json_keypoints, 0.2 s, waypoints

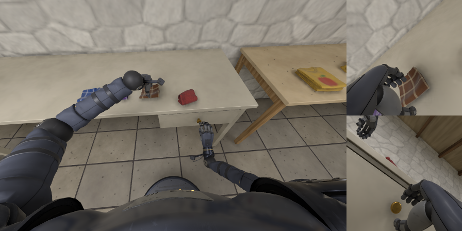R 488 -224 675, 97 1 -26, 26 0 97, 45, tips 15 17 125, 21 76 126, 4 76 126, -13 77 121, -28 79 109. L 629 85 898, 17 -2 -98, -98 9 -17, 60, tips 15 -9 124, 21 -84 125, 4 -84 125, -13 -85 122, -27 -87 109. Base. Head -5 55. Camera 122 -6 1355, 57 -5 -82, -9 -100 0
{"right": {"points": [371.7, -224.8, 705.9, 479.2, -223.8, 643.6, 496.0, -223.9, 706.0], "thumb": [14.8, 16.8, 124.6], "index": [21.3, 76.4, 125.6], "middle": [3.7, 76.4, 125.6], "ring": [-12.9, 77.1, 121.3], "little": [-27.7, 79.0, 109.1]}, "left": {"points": [607.7, 87.2, 1016.1, 589.4, 89.0, 891.0, 667.7, 81.5, 904.9], "thumb": [15.3, -9.5, 124.0], "index": [21.2, -84.4, 125.3], "middle": [3.9, -84.4, 125.2], "ring": [-12.6, -84.7, 121.6], "little": [-27.1, -87.4, 109.3]}, "base": [0.0, 0.0, 0.000], "head": [-0.088, 0.959]}

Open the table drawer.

{"right": {"points": [378.4, -224.4, 704.1, 487.0, -223.5, 643.7, 502.7, -223.5, 706.2], "thumb": [14.6, 16.4, 124.6], "index": [21.4, 77.1, 125.6], "ring": [-12.9, 77.7, 121.3], "little": [-27.7, 79.4, 109.6]}, "left": {"points": [607.5, 87.1, 1016.2, 589.1, 88.9, 891.0, 667.6, 81.4, 905.0], "thumb": [15.0, -10.1, 124.0], "index": [21.1, -83.7, 125.3], "middle": [3.9, -83.8, 125.3], "ring": [-12.5, -84.9, 121.6], "little": [-27.0, -87.4, 109.3]}}
